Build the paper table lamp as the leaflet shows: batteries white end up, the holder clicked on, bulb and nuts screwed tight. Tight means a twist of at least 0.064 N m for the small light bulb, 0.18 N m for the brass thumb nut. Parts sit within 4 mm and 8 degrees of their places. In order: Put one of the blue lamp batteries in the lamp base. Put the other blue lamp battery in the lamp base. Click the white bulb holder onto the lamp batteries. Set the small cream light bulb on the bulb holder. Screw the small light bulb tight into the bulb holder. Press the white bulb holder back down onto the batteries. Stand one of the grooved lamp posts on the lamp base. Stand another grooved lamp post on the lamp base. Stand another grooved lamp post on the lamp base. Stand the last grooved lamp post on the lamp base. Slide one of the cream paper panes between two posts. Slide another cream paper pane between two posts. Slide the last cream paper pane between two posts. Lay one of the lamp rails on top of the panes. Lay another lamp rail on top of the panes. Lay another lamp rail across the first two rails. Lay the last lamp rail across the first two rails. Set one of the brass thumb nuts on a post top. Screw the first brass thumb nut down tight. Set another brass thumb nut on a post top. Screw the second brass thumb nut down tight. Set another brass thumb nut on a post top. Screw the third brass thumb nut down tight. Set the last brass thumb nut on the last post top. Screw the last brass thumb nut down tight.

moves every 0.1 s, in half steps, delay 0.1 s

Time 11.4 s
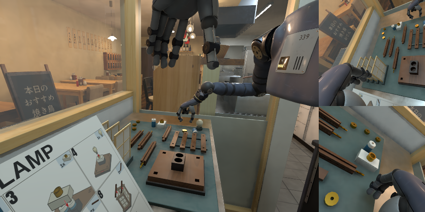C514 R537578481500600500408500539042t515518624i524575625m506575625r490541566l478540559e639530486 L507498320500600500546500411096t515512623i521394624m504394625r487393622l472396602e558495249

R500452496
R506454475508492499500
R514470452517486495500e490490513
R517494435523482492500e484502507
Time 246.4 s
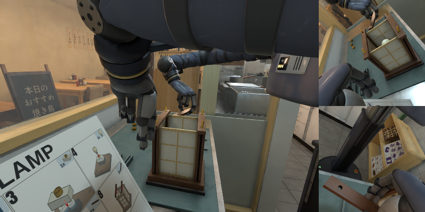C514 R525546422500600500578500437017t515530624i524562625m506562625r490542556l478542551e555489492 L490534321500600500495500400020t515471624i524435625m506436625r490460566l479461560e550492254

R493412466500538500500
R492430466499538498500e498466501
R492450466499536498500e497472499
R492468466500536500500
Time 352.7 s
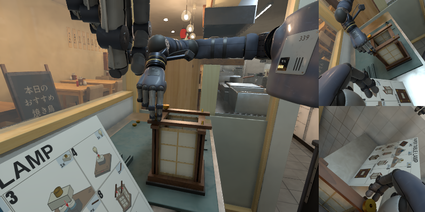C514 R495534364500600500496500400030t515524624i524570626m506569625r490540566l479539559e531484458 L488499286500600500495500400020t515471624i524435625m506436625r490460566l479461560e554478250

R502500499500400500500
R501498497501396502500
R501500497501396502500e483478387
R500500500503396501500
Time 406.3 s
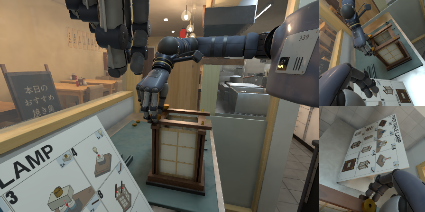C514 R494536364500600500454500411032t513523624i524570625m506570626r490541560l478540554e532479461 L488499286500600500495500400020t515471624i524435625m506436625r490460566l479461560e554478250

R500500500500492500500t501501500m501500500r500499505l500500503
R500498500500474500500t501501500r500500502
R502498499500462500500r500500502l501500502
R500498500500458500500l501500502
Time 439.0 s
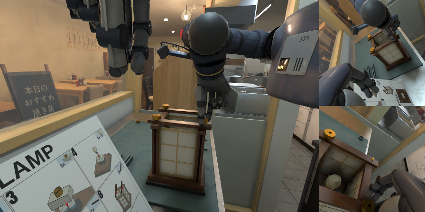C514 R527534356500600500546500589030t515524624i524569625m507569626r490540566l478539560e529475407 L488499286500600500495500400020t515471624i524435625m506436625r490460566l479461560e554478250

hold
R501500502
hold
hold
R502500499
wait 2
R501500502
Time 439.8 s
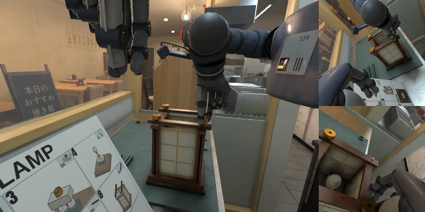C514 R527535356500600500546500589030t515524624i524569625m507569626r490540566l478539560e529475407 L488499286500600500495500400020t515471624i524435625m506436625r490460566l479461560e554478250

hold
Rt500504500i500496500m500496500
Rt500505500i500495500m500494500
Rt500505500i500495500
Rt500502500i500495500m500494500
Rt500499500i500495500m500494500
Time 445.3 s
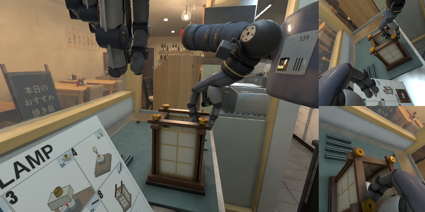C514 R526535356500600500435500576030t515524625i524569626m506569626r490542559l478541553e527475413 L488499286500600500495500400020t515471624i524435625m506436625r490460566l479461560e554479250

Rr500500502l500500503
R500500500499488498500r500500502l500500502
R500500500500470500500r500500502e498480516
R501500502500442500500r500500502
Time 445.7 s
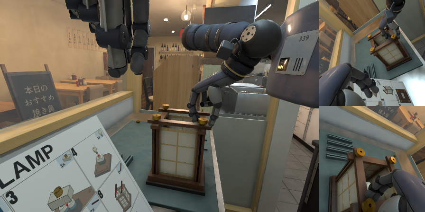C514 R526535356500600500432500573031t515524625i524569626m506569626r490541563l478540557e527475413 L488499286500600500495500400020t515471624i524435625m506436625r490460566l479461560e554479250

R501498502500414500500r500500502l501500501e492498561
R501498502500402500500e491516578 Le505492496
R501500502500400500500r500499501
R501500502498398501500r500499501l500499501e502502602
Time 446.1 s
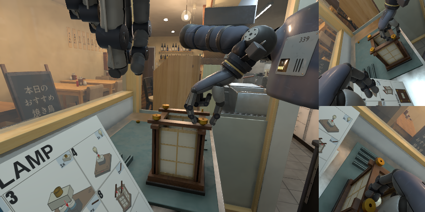C514 R526535356500600501403500524031t515524625i524570626m506569626r490541565l479540559e526473425 L488499286500600500495500400020t515471624i524435625m506436625r490460566l479461560e554479250

R501498502497398499500
R500498500499398498500
R498498501500398500500e520492590
R499500503498406501500
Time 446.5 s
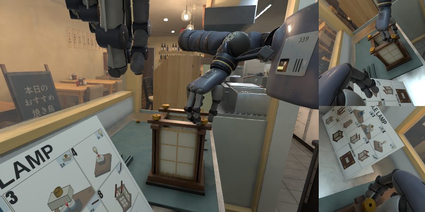C514 R527535356500600501414501448031t515524625i524570626m506569626r490540566l478539560e527473446 L488499286500600500495500400020t515471624i524435625m506436625r490460566l479461560e554479250

R500500500497416499500e517484547
R500500500499422498500
R497498499499428498500
R497498499497432497500
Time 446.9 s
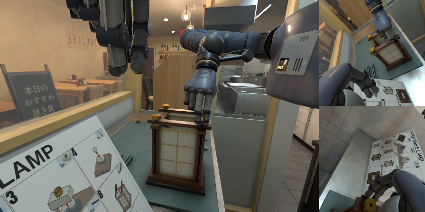C514 R527535356499600502465501406031t515524625i524570626m506569626r490540566l478539560e531470457 L488498287500600500495500400020t515471624i524435625m506436625r490460566l479461560e554478250

R497498499497432499500e497540503
R497500499498426501500e492586488
R498502501500420500500e490596474
R499502503500412500500
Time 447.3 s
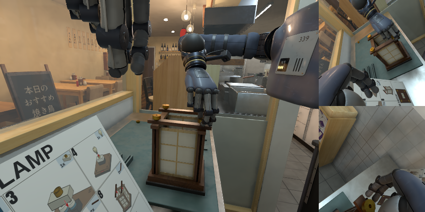C514 R527534356499600500518500402031t515524625i524570626m506569626r490540566l478539560e530479457 L488498286500600500495500400020t515471624i524435625m506436625r490460566l479461560e554478250

R502500499500402500500
R501498497500398500500
R501500497500398500500e484500404
R500500500501396502500e487478403
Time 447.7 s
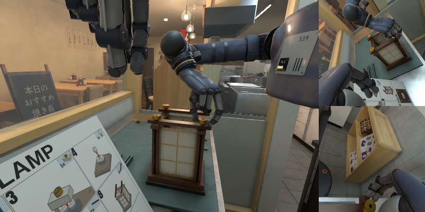C514 R527535356500600499578499438031t515524625i524570626m506569626r490540566l478539560e527489444 L488499286500600500495500400020t515471624i524435625m506436625r490460566l479461560e554478250

R500500500502396504500
R500500500503398503500e501478408
R500500500503398503500e504460411
R498500501502398504500e508454424
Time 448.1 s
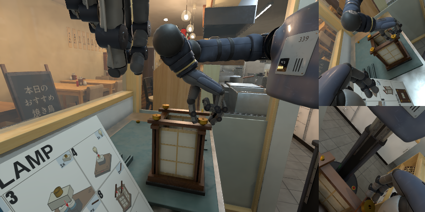C514 R527535356501600499599500512031t515524625i524570626m506569626r490540566l478539560e526486423 L488499286500600500495500400020t515471624i524435625m506436625r490460566l479461560e554479250

R498500501501398502500
R499500503503408501500e510474449
R498498501502426504500e509462465
R498500501502454504500
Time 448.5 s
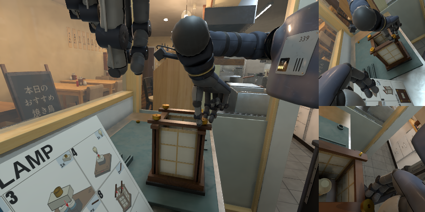C514 R527535356501600499565500576031t515524625i524570626m506569626r490540566l478539560e528479410 L488499286500600500495500400020t515471624i524435625m506436625r490460566l479461560e554478250

R501500502501482502500
hold
R498500501500500500500
hold
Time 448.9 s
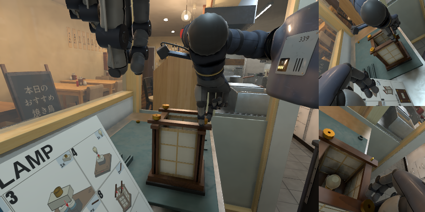C514 R527535356500600500547500588031t515524625i524570626m506569626r490540566l478539560e528475408 L488499286500600500495500400020t515471624i524435625m506436625r490460566l479461560e554479250

Rt500504500i499497500m500498500
Rt500507500i499494500m500494500
Ri500494500
Rt500506500i500494500m500494500
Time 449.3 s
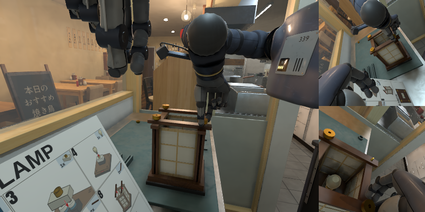C514 R526535356500600500547500588025t515527625i524567626m506567626r490540566l478539560e528476407 L488499286500600500495500400020t515471624i524435625m506436625r490460566l479461560e554479250

Rt500501499i500494499m500494499
Rt500505499i500498499m500498499
Rt501511497i499496499m500497498r500500499l501501499
Rt502517495i499495498m500495497r500500497l501500497
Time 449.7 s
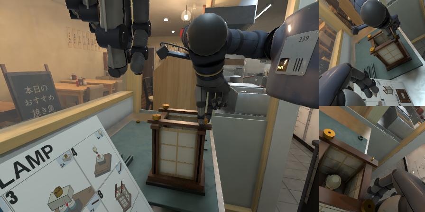C514 R526535356500600500547500588020t515528625i524562626m506563626r490540566l478539560e528476407 L488499286500600500495500400020t515471624i524435625m506436625r490460566l479461560e554479250

Rt502518495i499493498m500493497l501500497
R501498502500512500500t501516495r500500497l501500497
R501498502500526500500r500500497l501500497
R501500502500544500500r500500497e496504511
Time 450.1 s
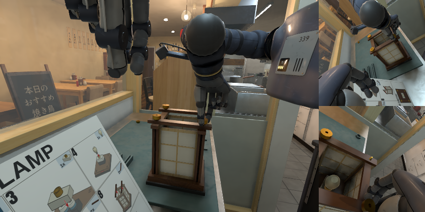C514 R526535356500600500553500585018t515530625i524562626m507563625r490540562l479539556e528476408 L488499286500600500495500400020t515471624i524435625m506436625r490460566l479461560e554479250

R501500502500564500500r500500497l500500498
R503498501500582500500e492510541
R502498499500596500500t503515496i498493498r500501497l500501498
R500500500498602501500e489512573
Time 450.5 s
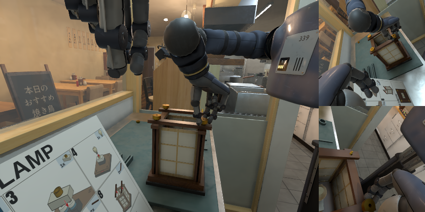C514 R526535356500600500589500546017t514530624i525562626m507563625r490540559l479539554e527478413 L488499286500600500495500400020t515471624i524435625m506436625r490460566l479461560e554478250

R501498502498606501500
R503498501500606500500r499501499l500501499e497502596
R502500499499606498500e502494598
R500500500498606501500
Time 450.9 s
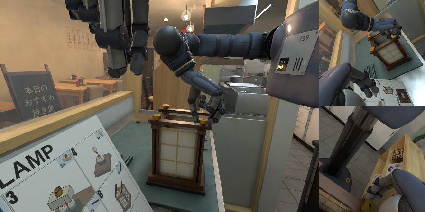C514 R526535356500600501595501467018t514530625i524562626m507563625r490541557l479541552e525479431 L488499286500600500495500400020t515471624i524435625m506436625r490460566l479461560e554478250

R500498500498606501500t504516495r500501499l500501499e516476594
R502498499498600501500e519454577
R502500499498592501500e520434555
R502498499500582500500r500502499e520416524
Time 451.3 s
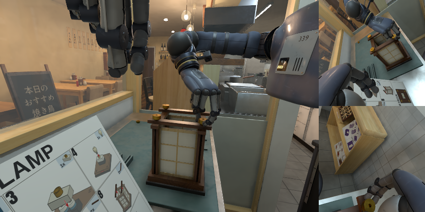C514 R526535356499600500544501410017t515530624i524562626m507563625r490542556l478542551e528473450 L488499287500600500495500400020t515471624i524435625m506436625r490460566l479461560e554478250

R502498499500562500500
R502500499498548501500e517424488
R502500499498542501500
R500498500500540500500
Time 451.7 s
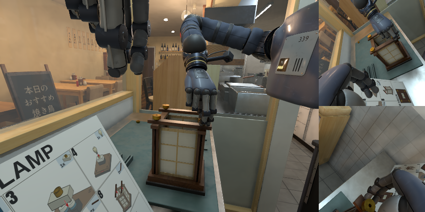C514 R526535356500600500499500400017t515530624i524562626m507563625r490543555l478542551e532456453 L488499286500600500495500400020t515471624i524435625m506436625r490460566l479461560e554479250

R502500499502542499500e520430461
R502500499502542499500e508470479
R502500499500542500500e492518508
R500500500501542502500e483550521
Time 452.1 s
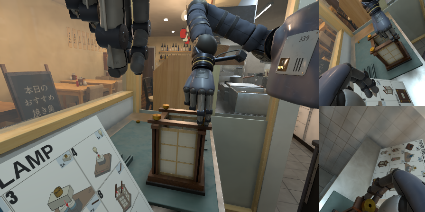C514 R527535356501600500469501405017t514530624i524562626m506563625r490543555l478542551e536444447 L488499286500600500495500400020t515471624i524435625m506436625r490460566l479461560e554478250

R500498500501544502500
R499500498500552500500
R501500497500576500500
R499500498500598500500e482514436
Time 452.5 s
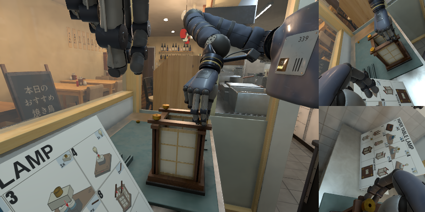C514 R526535356501600500435500424017t515530624i524563626m506563625r490543555l478542551e533452449 L488499287500600500495500400020t515471624i524435625m506436625r490460566l479461560e554478250

R499500498501606502500
R500498500503606501500e489506397
R500500500502606499500e487536407
R499500498502608499500e479596424
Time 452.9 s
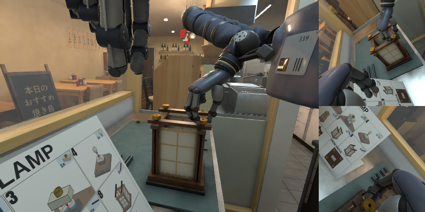C514 R526535356500600499400500492017t515530624i524563626m506563625r490543555l478542551e529455432 L488499286500600500495500400020t515471624i524435625m506436625r490460566l479461560e554478250

R500500500502608499500e485608432
R501500502502602499500
R503500501504582500500
R503500501504556498500e505510467
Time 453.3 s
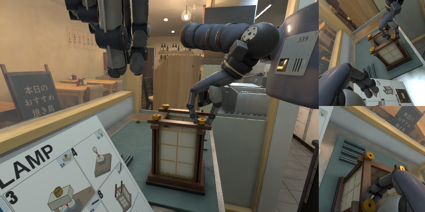C514 R526535356500600499423500564017t515530624i524563626m506563625r490543555l478542551e527473417 L488499286500600500495500400020t515471624i524435625m506436625r490460566l479461560e554479250

R503498501502528499500
Rt503515496i498491497
hold
hold
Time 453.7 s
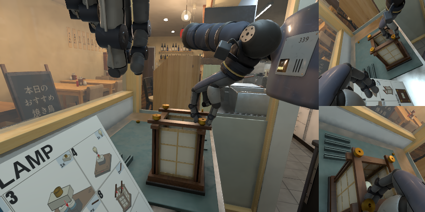C514 R526535356500600500437500577017t515530624i524563626m506563625r490543555l478542551e527474412 L488499286500600500495500400020t515471624i524435625m506436625r490460566l479461560e554479250

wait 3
R500498500
hold
hold
Rt502510497i499495498m500496498
Rt500502500i500499500m500499500
Rt500499500i500501500m500501500
Rt500498500i500502500m500502500
Rt500497500i500503500m500503500
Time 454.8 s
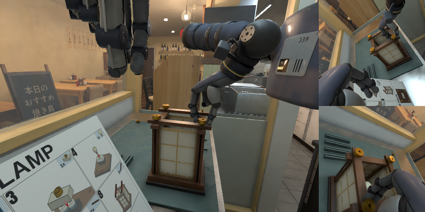C514 R526535356500600500436500577020t515529625i524564626m506564626r490543555l478542551e527474412 L488499286500600500495500400020t515471624i524435625m506436625r490460566l479461560e554479250

Rt500495500i500506500m500505500r500499501l500500501
Rt500496500r500498504l500498504
Rt500498500i500502500l500499503
Rr500498506l501498505
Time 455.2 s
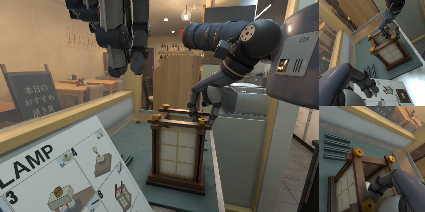C514 R526535356500600500436500577030t515524625i524569626m506569626r490542557l478541552e527474412 L488499286500600500495500400020t515471624i524435625m506436625r490460566l479461560e554479250

Rr500500504l500500503
R500500500500496500500r500500504l500500503
R500500500500482500500r500500502l500500502
R501500502500460500500r500500502
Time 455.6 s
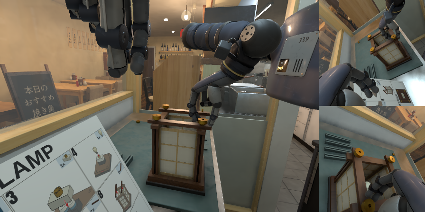C514 R526535356500600500435500576030t515524625i524569626m507569626r490541563l478540557e527474412 L488499286500600500495500400020t515471624i524435625m506436625r490460566l479461560e554479250

R501500502499430498500r500500502l501500501
R501498502499408498500l501500501e491506568
R501498502498400501500r500499501
R501500502498398501500l500499501e498504593
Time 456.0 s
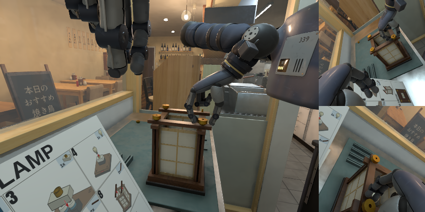C514 R526535356501600501407500537030t515524625i524569626m506569626r490541565l479540558e526472422 L488499286500600500495500400020t515471624i524435625m506436625r490460566l479461560e554479250

R501500502500398500500
R500500500500398500500
R500498500498398501500
R501500502497400499500e521494587
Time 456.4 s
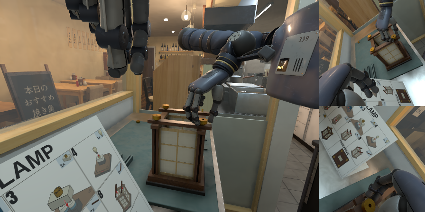C514 R526535356500600501408500460030t515524625i524569626m506569626r490540566l479539559e527472442 L488499286500600500495500400020t515471624i524435625m506436625r490460566l479461560e554479250

R501500502499410498500
R500500500499418498500
R500500500499424498500
R497498499497430499500
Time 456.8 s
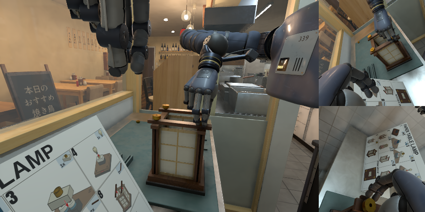C514 R527535356499600502456501410030t515524625i524569626m506569626r490540566l479539559e531470456 L488499287500600500495500400020t515471624i524435625m506436625r490460566l479461560e554478250

R497498499497432497500
R497498499499430498500e495554498
R497500499500426500500e492592486
R500502500500420500500
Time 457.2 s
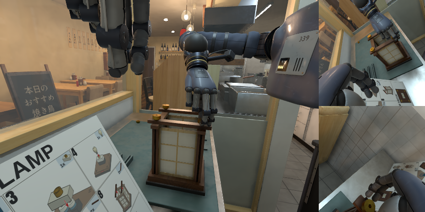C514 R526534356500600501508501400030t515524625i524569626m506569626r490540566l479539559e531475458 L488499286500600500495500400020t515471624i524435625m506436625r490460566l479461560e554479250

R500500500500410500500
R500500500500402500500
R502500499500398500500
R502500499500396500500e485498404
